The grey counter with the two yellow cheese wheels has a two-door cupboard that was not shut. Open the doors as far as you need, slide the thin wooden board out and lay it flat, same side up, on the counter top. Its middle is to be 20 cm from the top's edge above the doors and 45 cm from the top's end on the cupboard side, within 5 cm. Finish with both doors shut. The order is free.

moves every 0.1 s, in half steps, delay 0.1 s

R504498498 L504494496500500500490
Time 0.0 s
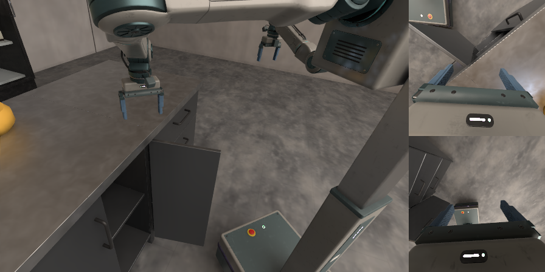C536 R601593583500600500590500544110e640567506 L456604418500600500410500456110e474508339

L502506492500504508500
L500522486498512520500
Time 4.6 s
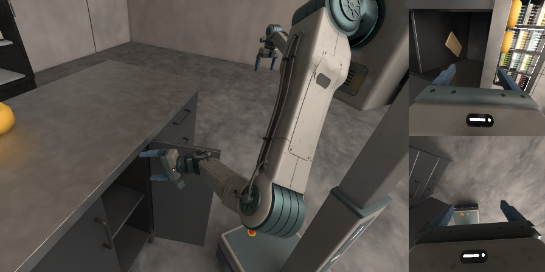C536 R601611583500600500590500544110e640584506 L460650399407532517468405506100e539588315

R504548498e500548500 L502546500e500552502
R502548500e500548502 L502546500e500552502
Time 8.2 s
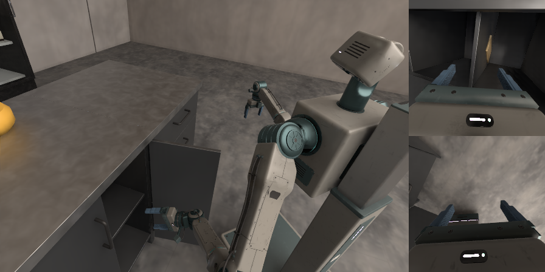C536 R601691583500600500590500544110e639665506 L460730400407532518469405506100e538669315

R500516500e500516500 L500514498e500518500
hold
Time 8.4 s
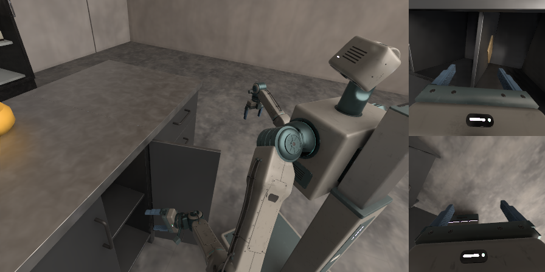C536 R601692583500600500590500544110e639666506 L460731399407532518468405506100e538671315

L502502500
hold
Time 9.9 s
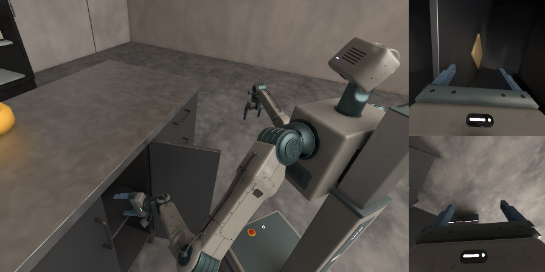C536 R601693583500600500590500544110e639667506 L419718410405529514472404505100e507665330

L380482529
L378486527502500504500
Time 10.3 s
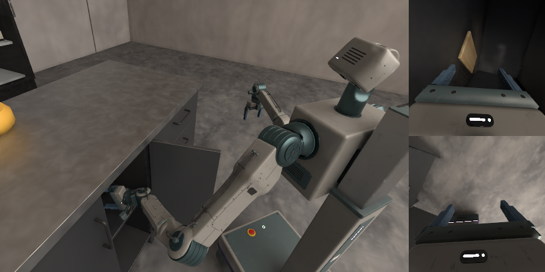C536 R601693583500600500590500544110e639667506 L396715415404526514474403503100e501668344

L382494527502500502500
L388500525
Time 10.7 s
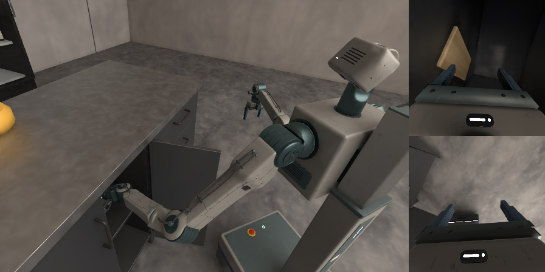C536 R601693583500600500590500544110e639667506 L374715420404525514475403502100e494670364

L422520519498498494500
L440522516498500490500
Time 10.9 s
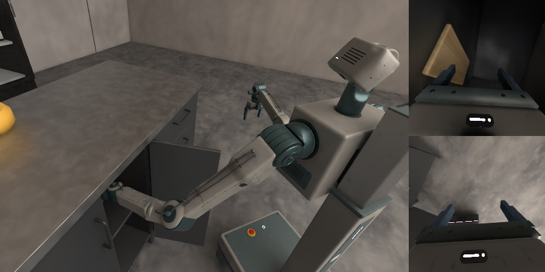C536 R601693583500600500590500544110e639667506 L366717421404525513475403503100e491669375

L458518514498500490500
L480512508498500492500
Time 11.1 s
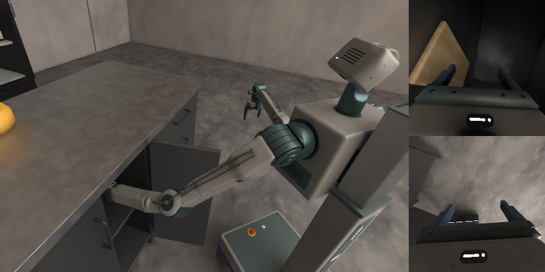C536 R601693583500600500590500544110e639667506 L360719422405528513472404503100e488666384

hold
hold
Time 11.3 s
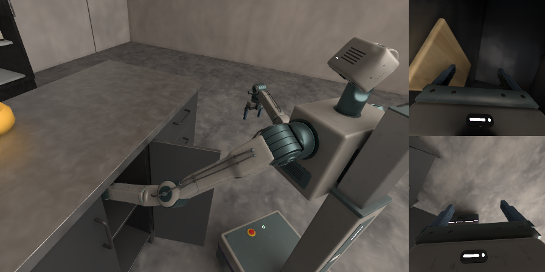C536 R601693583500600500590500544110e639667506 L358720423406531513470405504100e487665387

L504496500
hold
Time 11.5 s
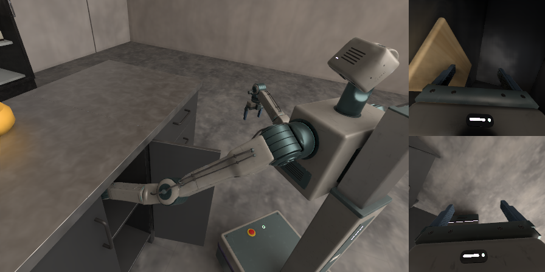C536 R601693583500600500590500544110e639667506 L358720423406531513469405504100e487664388

L504496500
L504506500
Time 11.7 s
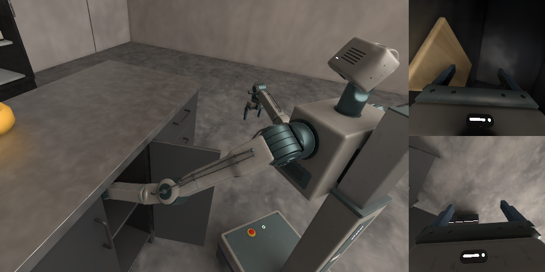C536 R601693583500600500590500544110e639667506 L358720424406531513469405504100e487664388

L504514498
R502498498 L504516500
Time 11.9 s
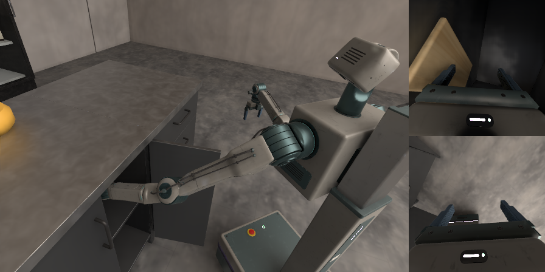C536 R601693583500600500590500544110e639667506 L358722424406531512470405504099e486664390

L506514498
L520510494500500500500
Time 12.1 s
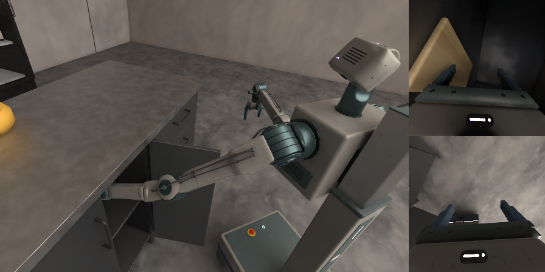C536 R602693583500600500590500544110e639667506 L358722423405530513470405504098e486663392

L538508488
L564508482
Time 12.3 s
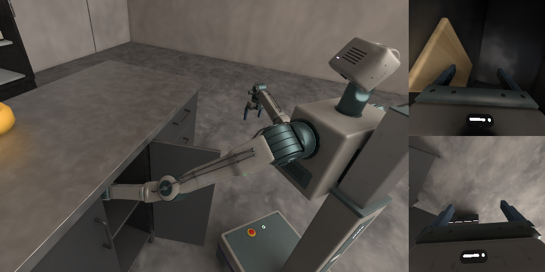C536 R601693583500600500590500544110e639667506 L360722423405529512471404503098e488666386

L582510477
L594508475498500496500
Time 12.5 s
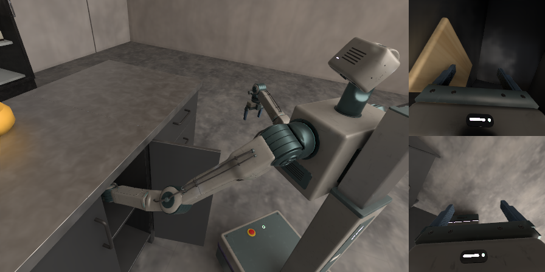C536 R601693583500600500590500544110e639667506 L366722421405529512471404503098e492670375

L598508475
L600508473
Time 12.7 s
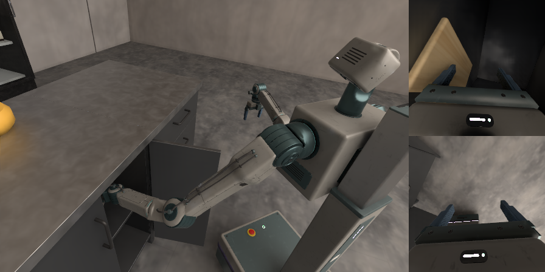C536 R601693583500600500590500544110e639667506 L375722419405529512471404504098e496672364

L600508473
L600508471
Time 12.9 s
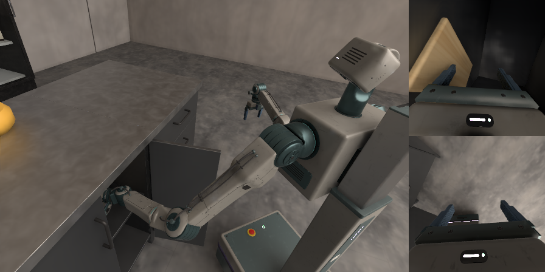C536 R601693583500600500590500544110e639667506 L383722417405529512471404504098e499672355

L600508471
L598508471
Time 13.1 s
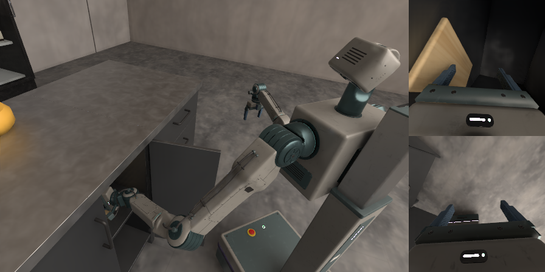C536 R601693583500600500590500544110e639667506 L392722414405529512471404504098e502671347

L598508471
L598508471
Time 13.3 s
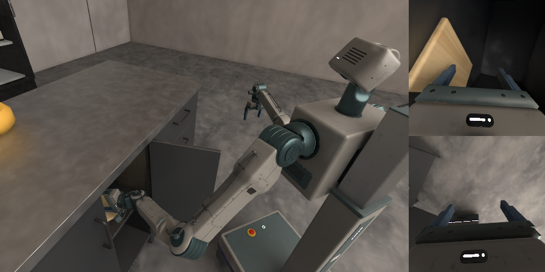C536 R601693583500600500590500544110e639667506 L400722412405529512471404504098e504670341

L598508471
L596506471
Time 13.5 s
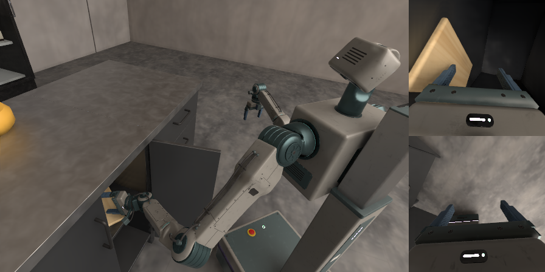C536 R601693583500600500590500544110e639667506 L408722410405529512471404504098e507668335

L592506471
L578506475
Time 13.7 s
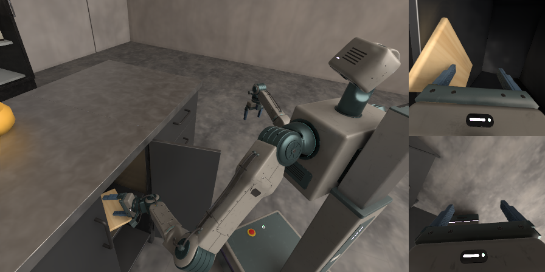C536 R601693583500600500590500544110e639667506 L416722408405529512471404504098e509666330

L560506482
L536506488500500496500
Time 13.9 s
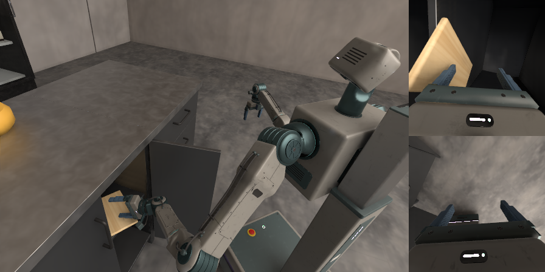C536 R601693583500600500590500544110e639667506 L422722406405529512471404504098e511665327

hold
hold
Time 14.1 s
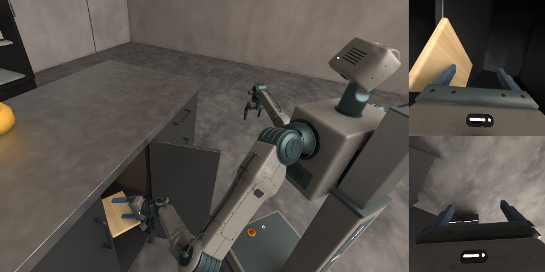C536 R601693583500600500590500544110e639667506 L423722406405529513471404504098e511665326

hold
L504488498
L508478496
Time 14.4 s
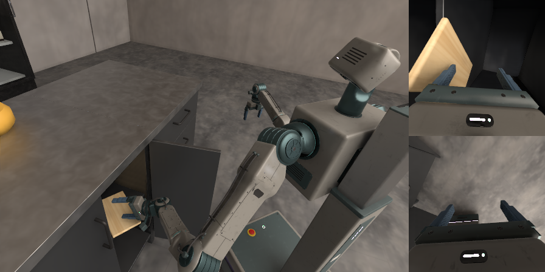C536 R601693583500600500590500544110e639667506 L423721406405529513471404504098e511665326

L524476488500506498500
L542482480500514502500
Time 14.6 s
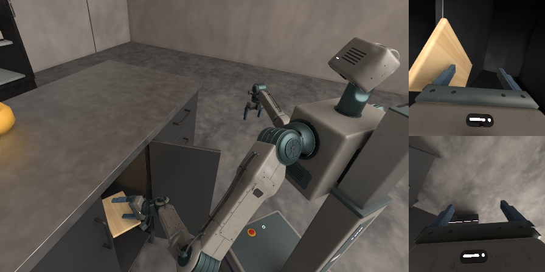C536 R601693583500600500590500544110e639667506 L424720405406530513470405504100e509661324

L564492466500522506500
L576494457502526510500
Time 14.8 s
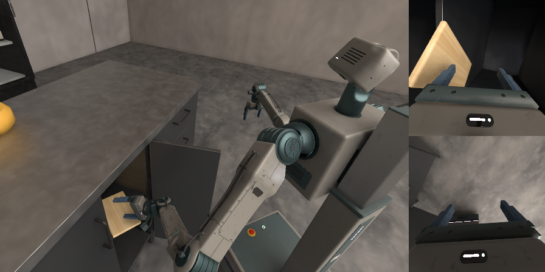C536 R601693583500600500590500544110e639667506 L428719403406530517471405505100e510656319

L578496457504526512500
L570498463506524514480
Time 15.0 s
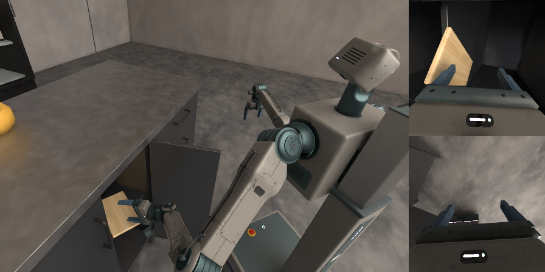C536 R601693583500600500590500544110e639667506 L435718399407527525474404507100e511651313

L558510470506522516500
L548528472506520516470
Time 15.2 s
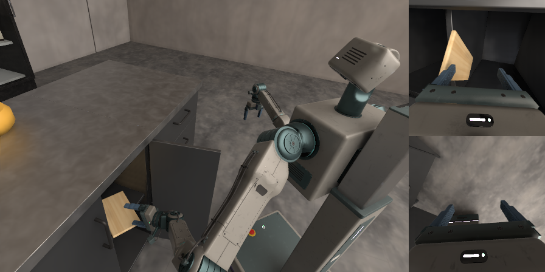C536 R601693583500600500590500544110e639667506 L441719396408522533479402507100e515650310

L534550480506516514500
L520568488506514512460
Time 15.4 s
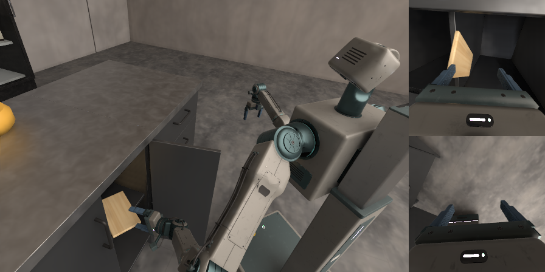C536 R601693583500600500590500544110e639667506 L445722394409517538484401506096e521654309

R502498500 L506572500506516512464
L494568508504516510500
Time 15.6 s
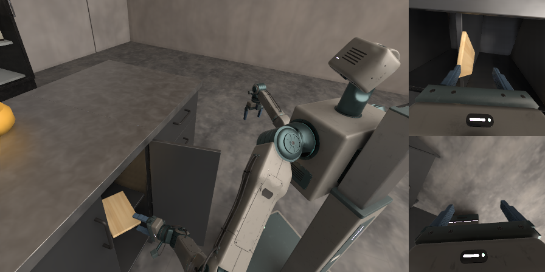C536 R601693583500600500590500544110e639667506 L446728393410512542488401505053e527662311

L476550520504516510500
L462532530504516510500
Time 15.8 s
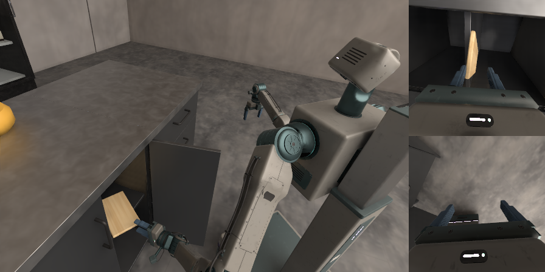C536 R601693583500600500590500544110e639667506 L445734394412509547492400504049e530667315

L452514538504516510500
L450506538504514508500
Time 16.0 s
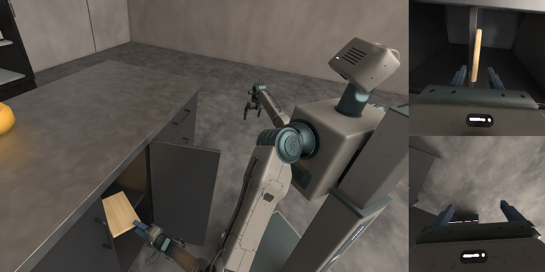C536 R601693583500600500590500544110e639667506 L442737397415505552496400502049e528671320

L454498532504512506500
L464496524502508506500
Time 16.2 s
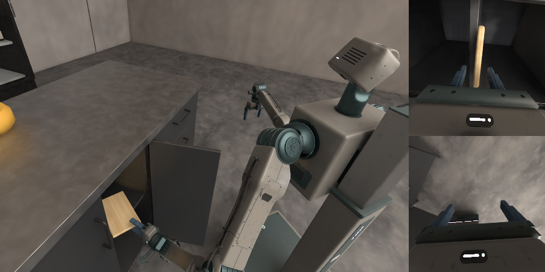C536 R601693583500600500590500544110e639667506 L437738400417502555498400501049e526673324

L480494514
hold
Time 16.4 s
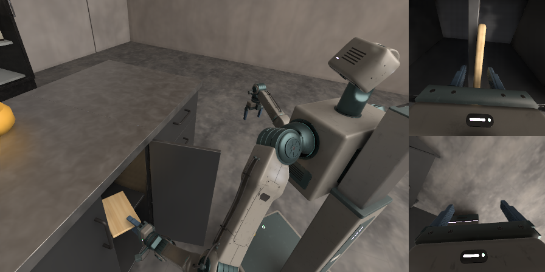C536 R601693583500600500590500544110e639667506 L434738402418500558500400501049e525674326

L500496502
hold
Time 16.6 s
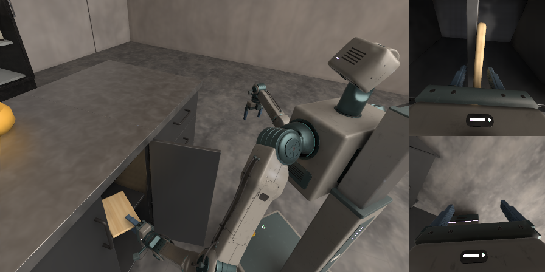C536 R601693583500600500590500544110e639667506 L433738403418500558500400501049e525674326

hold
L500496500502500500460
L502496500502500500460
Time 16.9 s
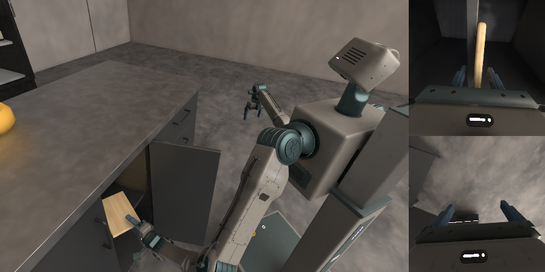C536 R601693583500600500590500544110e639667506 L433738403418500558500400500049e525674326

L502496500500500500460
hold
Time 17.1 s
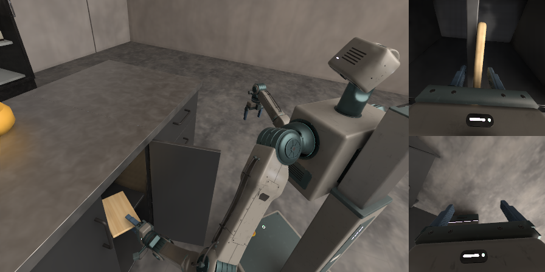C536 R601693583500600500590500544110e639667506 L433738403418500558500400500049e525674326

hold
L500498498500500500471
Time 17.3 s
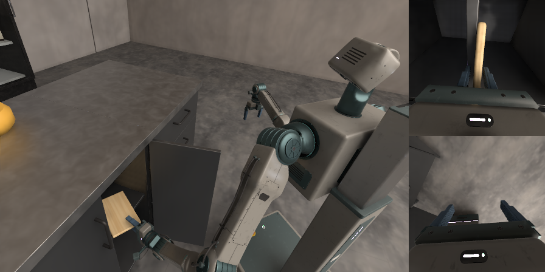C536 R601693583500600500590500544110e639667506 L433737403418500558500400500014e525674326

hold
hold
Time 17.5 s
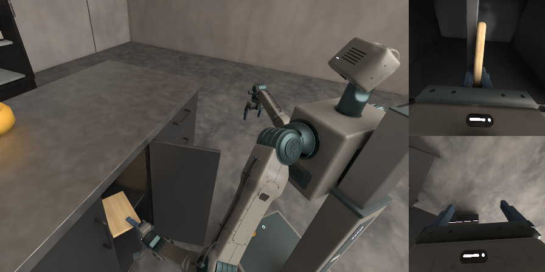C536 R601693583500600500590500544110e639667506 L433738403418500558500400500014e525674326

hold
L502498500500500500500
L504496498
L512484496500496500500
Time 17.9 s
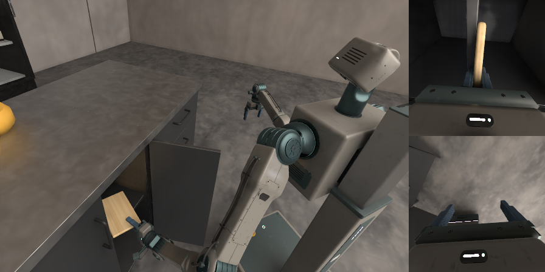C536 R601693583500600500590500544110e639667506 L433738403418500558500400500014e525674326

L528472490500492500500
L552458484500488500500
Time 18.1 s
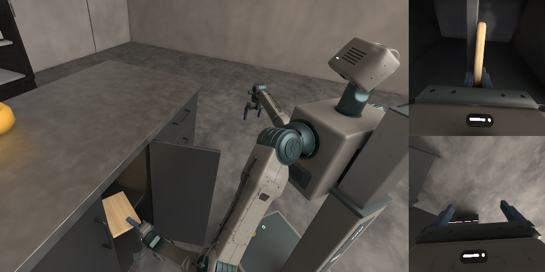C536 R601693583500600500590500544110e639667506 L434737402417501557499400501014e525673324

L576452477502486502500
L592450473502482504500
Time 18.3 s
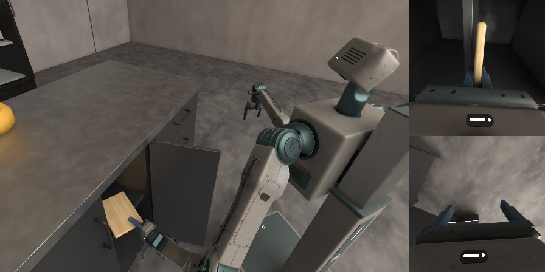C536 R601693583500600500590500544110e639667506 L439733401415502553499400501014e528670319

L602456469502478504500
L606460467500476504500
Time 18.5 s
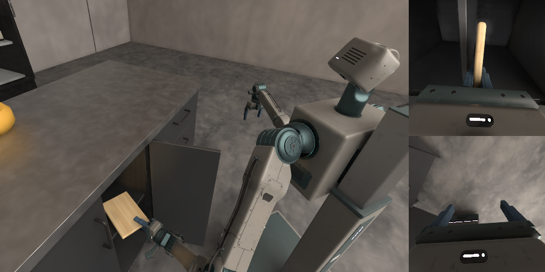C536 R601693583500600500590500544110e639667506 L448729398412501548499400500014e533668314

L608462467500474502500
L608462467502472502500
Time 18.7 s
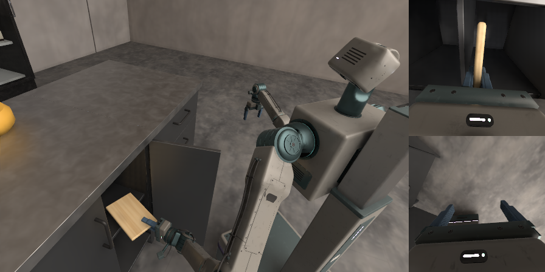C536 R601693583500600500590500544110e639667506 L457726395409501541499400501014e540667310

L608462467502470502500
L606462467502470504500
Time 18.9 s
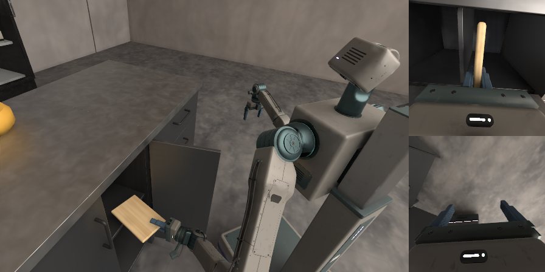C536 R601693583500600500590500544110e639667506 L467723392405501532499400500014e548667308

L604462467500470504500
L596464469500472502500
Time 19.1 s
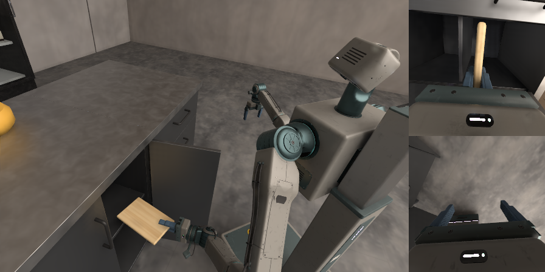C536 R601693583500600500590500544110e639667506 L477720389403501523499400500014e559668307

L584468473500474502500
L564474480500480502500
